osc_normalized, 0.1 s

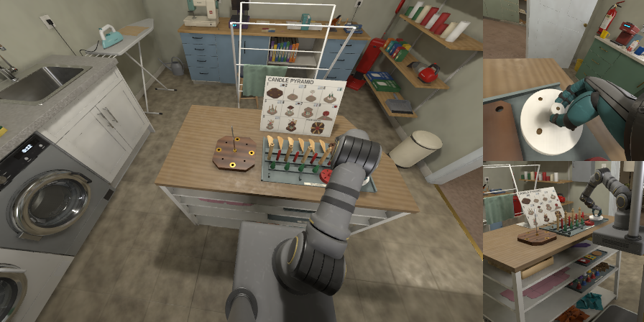R 465 -338 56, 24 -34 -91, -82 -57 0, 18, tips 12 19 104, 20 50 105, 6 49 105. Base. Camera 13 166 708, 58 7 -81, 11 -99 0

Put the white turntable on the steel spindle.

[0.015, 0.055, 0.135, 0.001, -0.001, 0.015, 0.92, -0.001, 0.012, -0.005, 0.003, -0.007, -0.005, 0.001, -0.006, -0.006, 0.000, 0.000, 0.000]
